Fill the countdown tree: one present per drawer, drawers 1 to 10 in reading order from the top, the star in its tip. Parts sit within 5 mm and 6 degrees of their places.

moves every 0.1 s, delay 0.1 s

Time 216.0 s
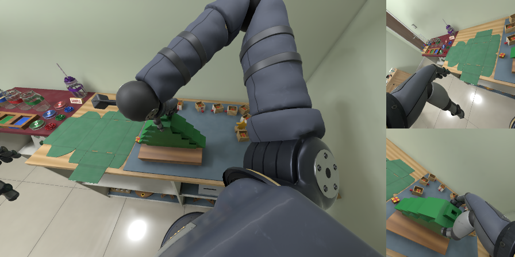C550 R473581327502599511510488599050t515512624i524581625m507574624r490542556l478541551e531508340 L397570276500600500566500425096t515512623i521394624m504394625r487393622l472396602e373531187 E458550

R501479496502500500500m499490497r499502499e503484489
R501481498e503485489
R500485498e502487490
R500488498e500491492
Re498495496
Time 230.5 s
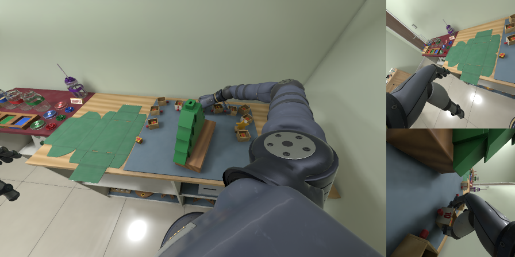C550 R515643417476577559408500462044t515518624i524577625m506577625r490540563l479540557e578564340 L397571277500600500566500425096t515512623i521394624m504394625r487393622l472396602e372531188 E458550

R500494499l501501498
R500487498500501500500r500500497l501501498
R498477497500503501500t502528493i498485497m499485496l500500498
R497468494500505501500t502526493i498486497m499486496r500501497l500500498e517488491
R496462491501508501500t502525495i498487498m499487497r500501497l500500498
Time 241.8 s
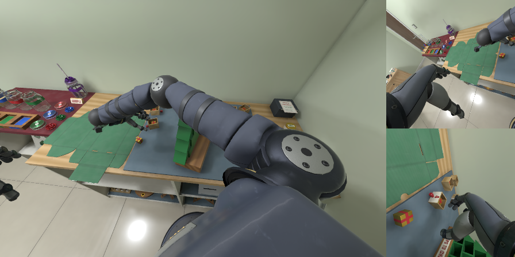C550 R434627370564576509486501599062t515508624i524585625m506585625r490540566l478539560e480557329 L397570277500600500566500425096t515512623i521394624m504394625r487393622l472396602e372531188 E458550

R487511530501488501500e498517496
R492509518500492500500
R495505509
R498502503501498501500
R500500500
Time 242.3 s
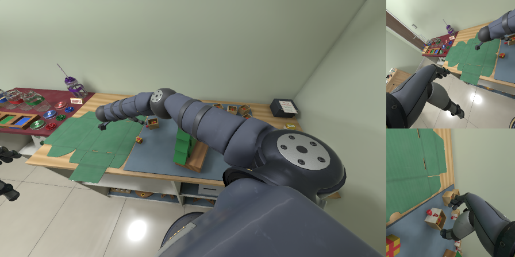C550 R430631380563576517473501596062t515508624i524585625m506585625r490540566l478539560e478563327 L397570277500600500566500425096t515512623i521394624m504394625r487393622l472396602e372531188 E458550

hold
hold
hold
hold
R501505500
R503510501
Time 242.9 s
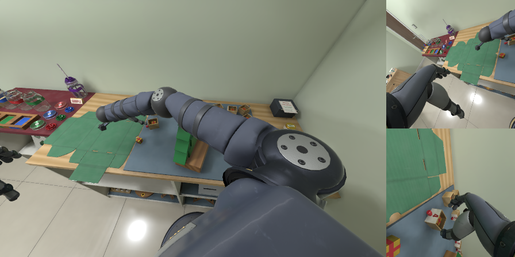C550 R430632380562577518473500596062t515508624i524585625m506585625r490540566l478539560e479563328 L397570277500600500566500425096t515512623i521394624m504394625r487393622l472396602e372532188 E458550

R506517502
R507521502
R506520502
R505516502
R503510501
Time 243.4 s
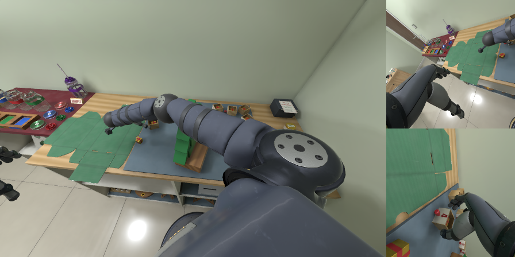C550 R433641381562577518473500596062t515508624i524585625m506585625r490540566l478539560e480568327 L397570277500600500566500425096t515512623i521394624m504394625r487393622l472396602e372531188 E458550

R502506500
R501502500
hold
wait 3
Rt500509500i500492500m501492500
Rt500512500i500488500m501488500
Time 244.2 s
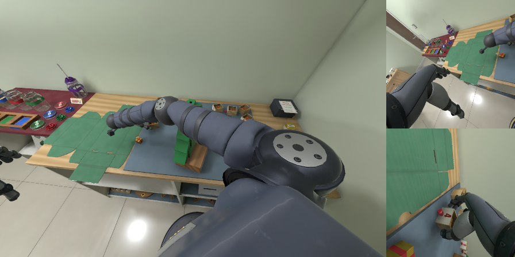C550 R433643381562577518473500596062t515508624i524585625m506585625r490540566l478539560e480570327 L397570277500600500566500425096t515512623i521394624m504394625r487393622l472396602e372531188 E458550

Rt500507500i500493500m500492500
Rt501507499r500500499l501500499
Rt501519497i499494499m499494498r500500497l501500497
Rt502529493i499488497m500489496
R500498500t502528493i499486497m500487496r500500497
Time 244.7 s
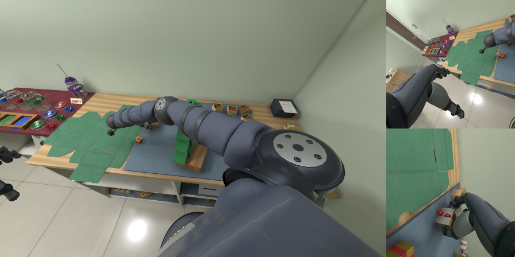C550 R433643381562577518473500596046t515517624i524578626m506578625r490540565l479539559e480570327 L397570277500600500566500425096t515512623i521394624m504394625r487393622l472396602e372531188 E458550

R500494500t502530492i499483497m500484496r500500497l501500497
R503486500500501499500
R507476499500503498500r500500497
R513466498500507496500i498485497m499485496r500500497l500500498
R521457499501512494500t502528493m499486496l500500498
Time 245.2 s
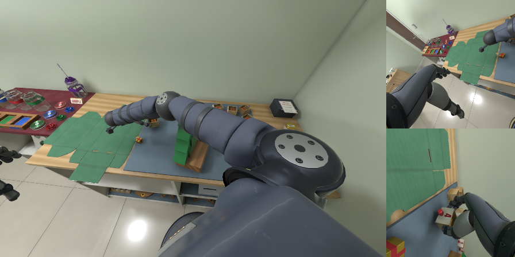C550 R436635380564575516476500597044t515518624i524577625m507577625r490540560l479539555e483563331 L397570277500600500566500425096t515512623i521394624m504394625r487393622l472396602e372531188 E458550

R529457498501516493500t502527493i499486497m499487496r500501498l500500498
R538462498500520494500t502526494i499487498l500501498
R548472497500523496500t502525494m500488497
R555482496500524499500r499501499
R558490493500521501500e541482525 Le500500500
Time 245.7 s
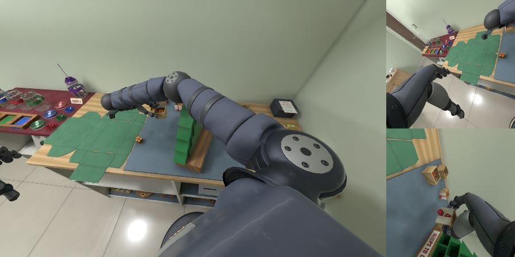C550 R453617379572569496506500600044t515518624i524577625m506577625r491540558l479540552e490554338 L397571277500600500566500425096t515512623i521394624m504394625r487393622l472396602e372532188 E458550

R557495490500518504500t502524495r500501499l500501499e543473522
R548497490500514504500i499488498r500501499e540475516
R534498492500509504500e529482510
R520500495501505502500r500502499l500501500e516490505
Re506495501
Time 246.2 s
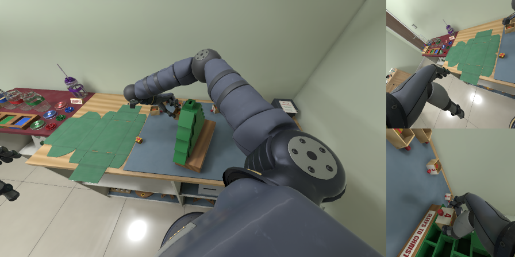C550 R479613373563574477534501594045t515517624i524577625m507577625r490542556l478541551e512542348 L397570277500600500566500425096t515512623i521394624m504394625r487393622l472396602e372531188 E458550

R501500500
R499500499499500500500
R500500499
hold
hold
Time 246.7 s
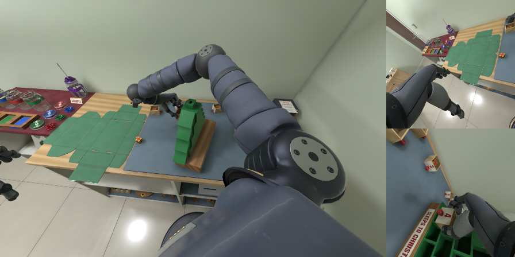C550 R480613372563574476535501594045t515517624i524577625m507577625r490543556l478542551e513541348 L397570277500600500566500425096t515512623i521394624m504394625r487393622l472396602e372531188 E458550

hold
hold
R501500499501500501500
R503499498
R504499497501499502500
R505499497502499502500
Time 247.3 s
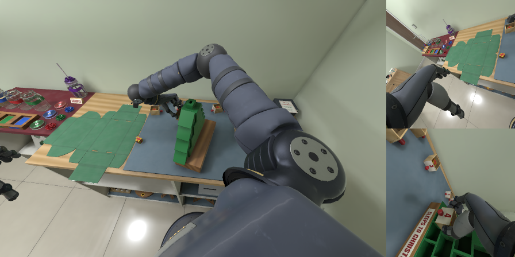C550 R481613372561575477535500594045t515517624i524577625m507577625r490543556l478542551e515541349 L397570277500600500566500425096t515512623i521394624m504394625r487393622l472396602e372531188 E458550

R505499497
R505499498
R505500498
R506500498
R506500498
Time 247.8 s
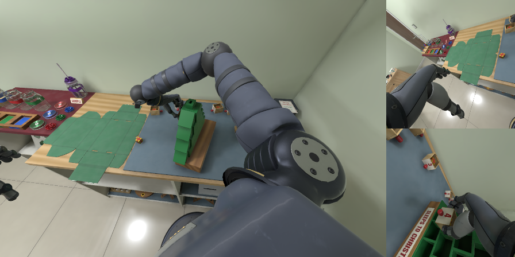C550 R484613370561576478534499594045t515517624i524577625m507577625r490543556l478542551e518540350 L397570277500600500566500425096t515512623i521394624m504394625r487393622l472396602e372531188 E458550

R506500498
R505500498
R505499498
R505499498
R506500497
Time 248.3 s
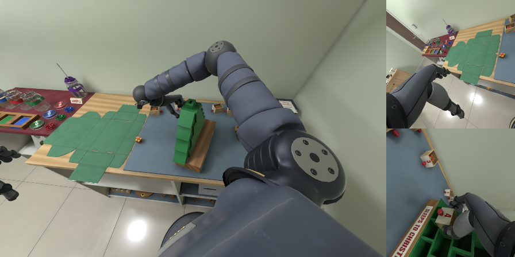C550 R487613369561576478534499594045t515517624i524577625m507577625r490543556l478542551e521540350 L397570277500600500566500425096t515512623i521394624m504394625r487393622l472396602e372531188 E458550

R506500498
R506500498
R505500498
R504500498
hold
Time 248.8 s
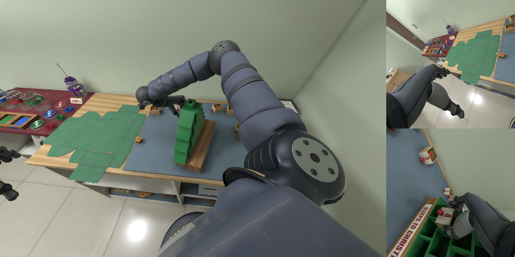C550 R490613368561576478534499594045t515517624i524577625m507577625r490543556l478542551e523539351 L397570277500600500566500425096t515512623i521394624m504394625r487393622l472396602e372531188 E458550

hold
R500500500500500501500t502522495i499489498m499489497
Rt501510499i499495500m500495499
Rt500499500i500501500m500501500
Rt500498500i500502500m500502500
Rt500498500i500503500m500503500
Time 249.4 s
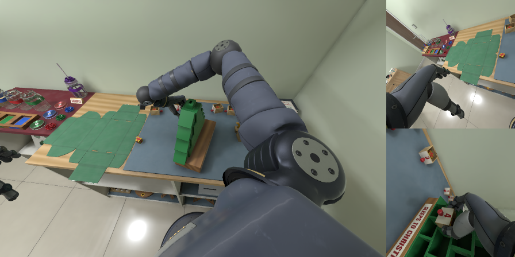C550 R490613368560577478534500594048t515515625i524578625m506579625r490543556l478542551e524539351 L397570277500600500566500425096t515512623i521394624m504394625r487393622l472396602e372531188 E458550

Rt500497500i500504500m500504500
Rt500494500i500505500m500505500r500499502l500499501
Rt500495500i500503500m500503500r500498506l501498505
Rt500497500r500499504l500499503
Rr500497504l501498505
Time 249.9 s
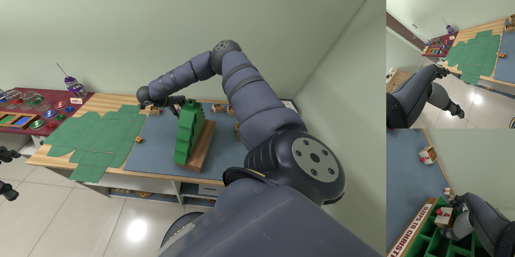C550 R490613368560577478534499594059t515510625i524583626m506583625r490541560l478540554e524539351 L397570277500600500566500425096t515512623i521394624m504394625r487393622l472396602e372531188 E458550

Rr500498504l500500503
R497499501t500501500l500500503
R492499503l500500502
R484500504r500500502
R476502505
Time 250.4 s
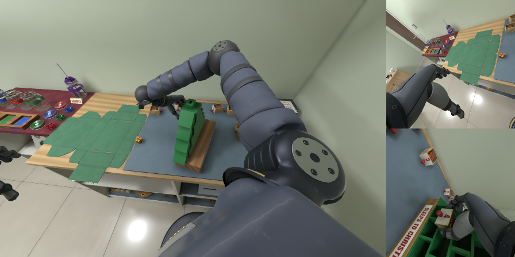C550 R487613369560577478534499594058t515510625i524583626m506583625r490539564l478540558e522539350 L397570277500600500566500425096t515512623i521394624m504394625r487393622l472396602e372531188 E458550

R474506501r500501501l500500501
R476510495r500501501
R483512489e481508495
R491512486500501501500e489506497
R499509487e496503499
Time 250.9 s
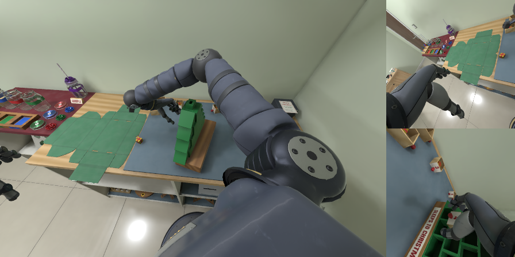C550 R476619366560577478535500594058t515510625i524583626m506583625r490540566l478540559e510545348 L397571277500600500566500425096t515512623i521394624m504394625r487393622l472396602e372531188 E458550

R504504491
R507500495
R508497497499500500500
R510497496
R512498495
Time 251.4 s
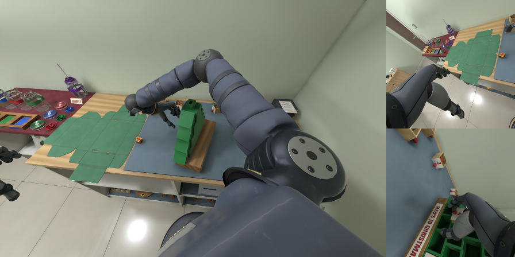C550 R478619363560577477535501594058t515510625i524583626m506583625r490540566l478540559e512544348 L397570277500600500566500425096t515512623i521394624m504394625r487393622l472396602e372531188 E458550

R512499496
R511499497
R508500497
R504500498
hold
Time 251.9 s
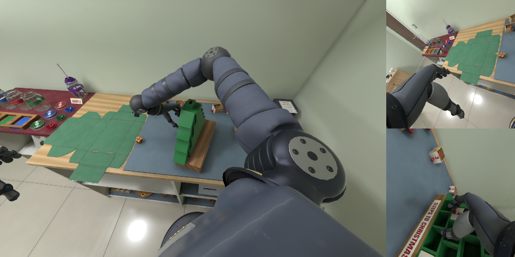C550 R484619361560577477535501594058t515510625i524583626m507584625r490540566l478540559e517543350 L397570277500600500566500425096t515512623i521394624m504394625r487393622l472396602e372531188 E458550

hold
hold
R498499501t500498500i500502500m499502500
R494498503
R489494511501498501500
R487488520502496503500
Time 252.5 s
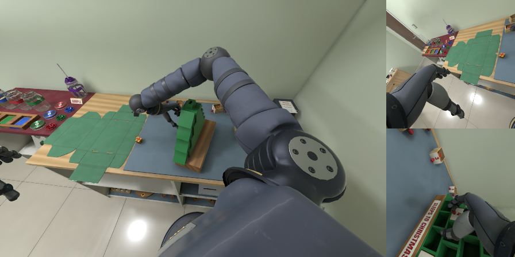C550 R482618362560577477535501594061t515509625i524585626m506585625r490540566l478540559e515543349 L397570277500600500566500425096t515512623i521394624m504394625r487393622l472396602e372531188 E458550

R494480531502492506500l501499500
R505474540502489509500e528480504
R520472542502488511500e545478505
R532473541502487511500e559480503
R542479538502487511500
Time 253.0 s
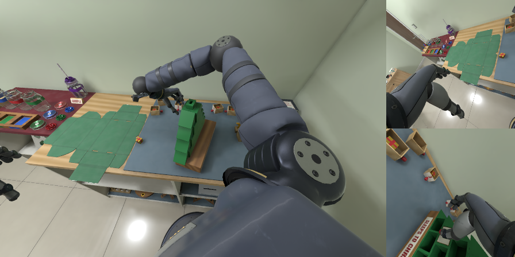C550 R485606382551585490518501598062t515508625i524585626m506586625r491540566l479539559e534534351 L397571277500600500566500425096t515512623i521394624m504394625r487393622l472396602e372532188 E458550

R547486534502488511500
R551495531501488510500e575515491
R553503529500488509500
R553513527500489509500
R551521526500490509500
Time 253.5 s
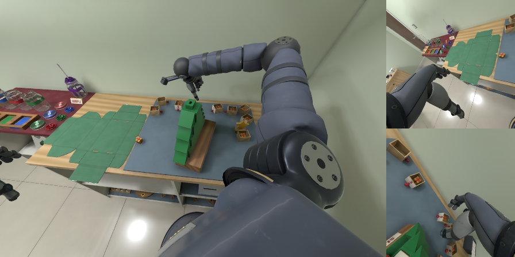C550 R510603400535594501495501600062t515508625i524585626m506586625r491540566l479539559e572540344 L397570277500600500566500425096t515512623i521394624m504394625r487393622l472396602e372531188 E458550

R547530524500491508500
R542537523499492508500
R535541520499492507500
R529541518500493506500
R521533513500495504500
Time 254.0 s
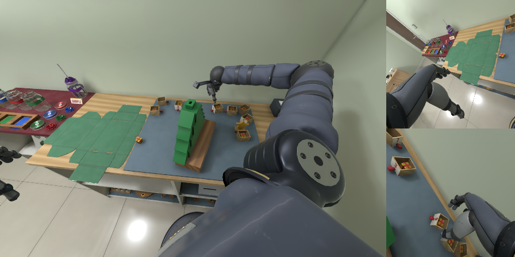C550 R533622412521598505478500598062t515508625i524585626m506586625r491540566l479539559e587550335 L397570277500600500566500425096t515512623i521394624m504394625r487393622l472396602e372531188 E458550

R512522509499497503500
R505510504
hold
hold
hold
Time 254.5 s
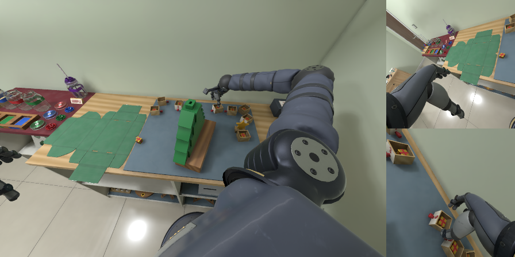C550 R538630415517598504474500597062t515508625i524585626m506586625r491540566l479539559e587551335 L397570277500600500566500425096t515512623i521394624m504394625r487393622l472396602e372531188 E458550

hold
hold
hold
R500505500
R500511501
R500518501500499500500
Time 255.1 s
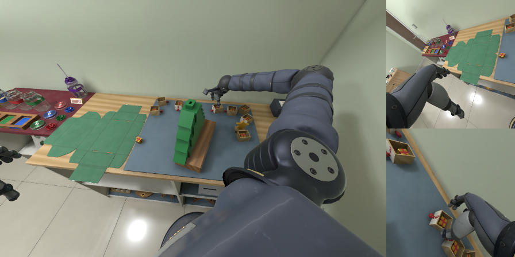C550 R538631415517598504474500597062t515508625i524585626m506586625r491540566l479539559e587551336 L397570277500600500566500425096t515512623i521394624m504394625r487393622l472396602e372531188 E458550

R500523501
R501522501
R501518501
R500511500
R500505499
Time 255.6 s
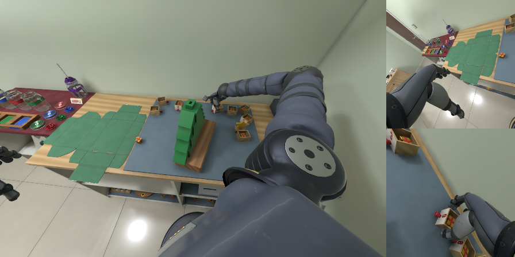C550 R538642416517598504474500596062t515508625i524585626m506586625r491540566l479539559e583552338 L397570277500600500566500425096t515512623i521394624m504394625r487393622l472396602e372531188 E458550

R500501500
hold
R500500500
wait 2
Rt500508500i500492500m501492500
Rt500511500i500488500m501488500
Rt500511500i500489500m500489500
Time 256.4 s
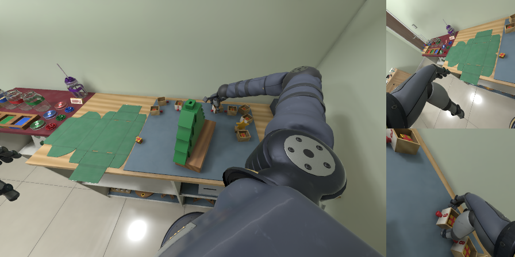C550 R538643416517598505474500596055t515512625i524581626m506582625r491540566l479539559e582553339 L397570277500600500566500425096t515512623i521394624m504394625r487393622l472396602e372531188 E458550

Rt500503500i500499500m500498500
Rt501514498i499496499m499496499r500500498l500501498
Rt502526494i499490498m500491497r500500497l500500497
Rt503529492i499486497m499487496
Rt503530492i499482497m500484495r500500497l501500498
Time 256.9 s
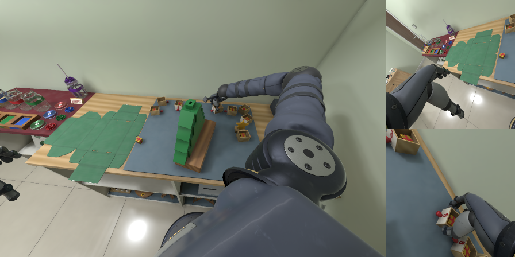C550 R538643416517598505474500596045t515517625i524577625m506577626r491540564l479539558e583553339 L397570277500600500566500425096t515512623i521394624m504394625r487393622l472396602e372531188 E458550

R500498500i498482496m499483495r500500497l501501498
R500494500l501501498
R500489499500503500500t502529493i498484497m499485496r499500497l500500498
R500484497500509500500t502527493i499485497m500487496l500500498
R500482494500516500500t501525494i499486498r500500497l500500498
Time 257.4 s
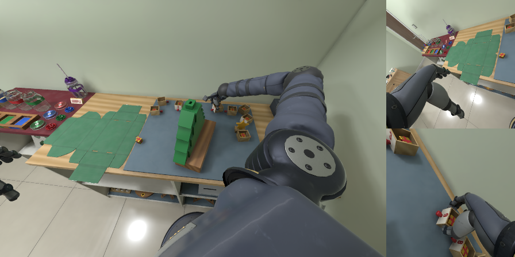C550 R538640415517598504475500597044t515517624i523576625m506576625r491540560l479540554e583552338 L397570277500600500566500425096t515512623i521394624m504394625r487393622l472396602e372531188 E458550

R500483491499524500500t501524495i499487498m500488497l500501498
R500486489499530500500t501523495i499488498m500489497r500501498
R499490488499533500500t501522495
R500495487499534500500i499489498m500490497l500501499
R500499487500535500500t501521496r500501499
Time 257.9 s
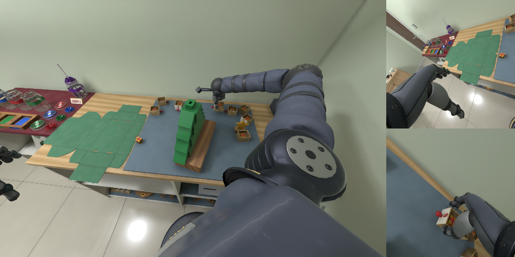C550 R538632410516599495527501596045t515517624i524576625m507576625r490541557l479541552e580551341 L397570277500600500566500425096t515512623i521394624m504394625r487393622l472396602e372531188 E458550

R500503486500535500500t501523495i499488498m499489497
R500507486499534500500t502525495i499487498m499488497r500502499
R501511487499533499500
R500513488500532499500t502525494e475506511
R500513490500527499500e479504508
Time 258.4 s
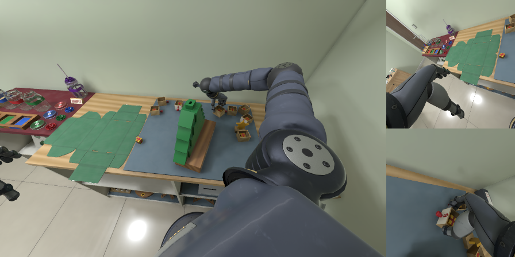C550 R538635403510599487575501566044t514517624i524576626m506576625r490542556l478541551e571553345 L397570277500600500566500425096t515512623i521394624m504394625r487393622l472396602e372531188 E458550

R500510494500519499500
R501506496500510500500
R501502498500504500500
hold
hold
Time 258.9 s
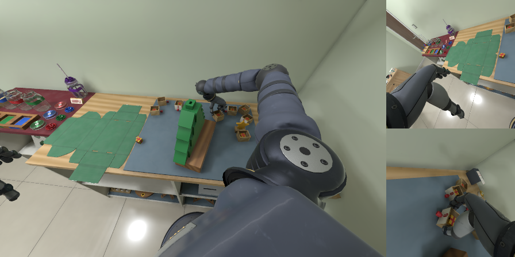C550 R538639399506599484592500539044t514517624i524576626m506577625r490543556l478541551e564555348 L397570277500600500566500425096t515512623i521394624m504394625r487393622l472396602e372531188 E458550

hold
R499502500
R499504500
R499507501
R499508501499499499500
R500506500
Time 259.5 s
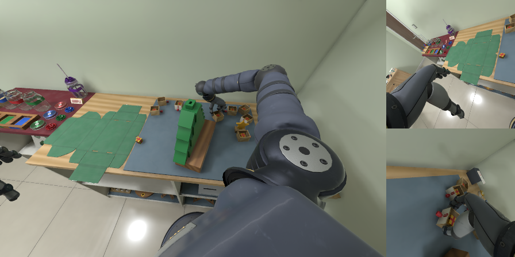C550 R538641400506599484592500539044t514517624i524576626m506577625r490543556l478541551e563556348 L397570277500600500566500425096t515512623i521394624m504394625r487393622l472396602e372531188 E458550

R500502500
hold
R500500500
Rt502524495
hold
Rt501518497i499490499m500491498
Rt500506499i500497499m500497499
Rt500499500i500501500m500501500
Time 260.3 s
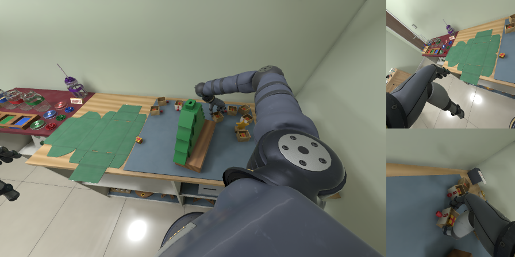C550 R537643400507598484592500540045t514517624i524576626m506577625r490543556l478541551e562556348 L397570277500600500566500425096t515512623i521394624m504394625r487393622l472396602e372531188 E458550

Rt500498500i500502500m500502500
Rt500497500i500503500m500503500
Rt500497500i500504500m500504500
Rt500493500i500507500m500507500r500500503l500500503
Rt501495500r500499504l500499503
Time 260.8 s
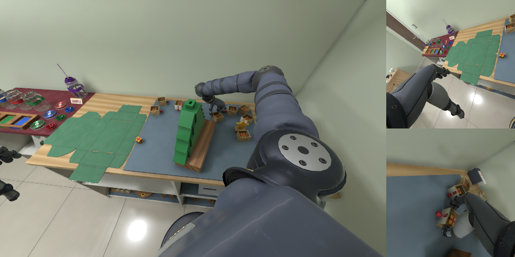C550 R537643400507598484592500540053t514512624i524581626m506581625r490543556l478541551e562556348 L397570277500600500566500425096t515512623i521394624m504394625r487393622l472396602e372531188 E458550

Rr500498507l501498506
Rm500501500r500499504l500499504
R500499500r499501503l500500503
R500495500r500500502l500500502
R500489500r500500502
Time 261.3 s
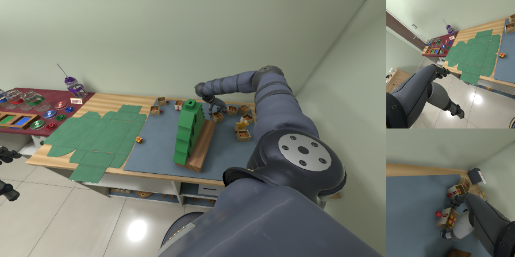C550 R537642400507598484592500540062t515508624i524585626m506585625r490542563l478540557e562556348 L397570277500600500566500425096t515512623i521394624m504394625r487393622l472396602e372531188 E458550

R499482501496500498500
R499478504491500496500r500499501l500500501
R497480508485500493500r500499501
R495485511481501491500
R495492508483501492500r500500501l501499501
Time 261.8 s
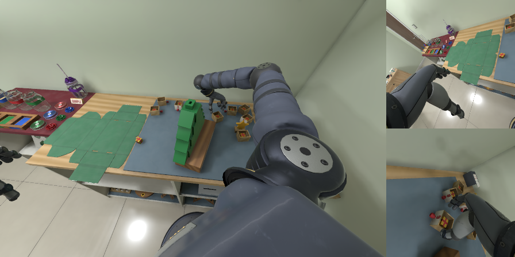C550 R537633402514594468592500540062t515508624i524585626m506585625r490540565l478540559e552556351 L397570277500600500566500425096t515512623i521394624m504394625r487393622l472396602e372531188 E458550

R497497505489500495500
R500499502495500498500
hold
hold
R500500500
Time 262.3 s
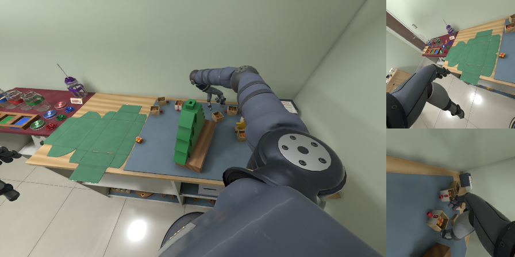C550 R536631403519587454592500539062t515508624i524585626m506585625r490541566l479539560e544558352 L397570277500600500566500425096t515512623i521394624m504394625r487393622l472396602e372531188 E458550

hold
hold
hold
hold
R500504499
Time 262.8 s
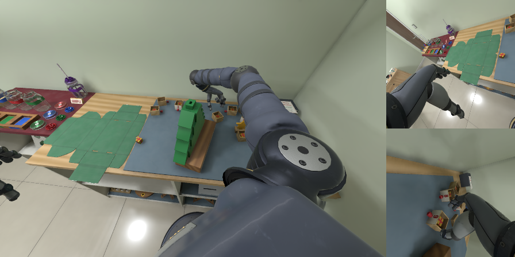C550 R536631403519587454592500539062t515508624i524585626m506585625r490541566l479539560e544558352 L397570277500600500566500425096t515512623i521394624m504394625r487393622l472396602e372531188 E458550

R500510498
R501517496499499499500
R502521495e496508499
R501521495e497507498
R501517496e497506499
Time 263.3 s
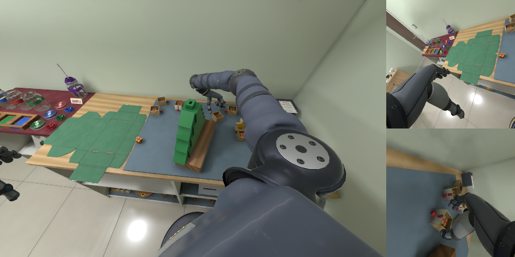C550 R537638401521586454592500540062t515508624i524585626m506585625r490541566l479539560e543562352 L397570277500600500566500425096t515512623i521394624m504394625r487393622l472396602e372531188 E458550

R501511498e499504498
R501505499
hold
hold
hold
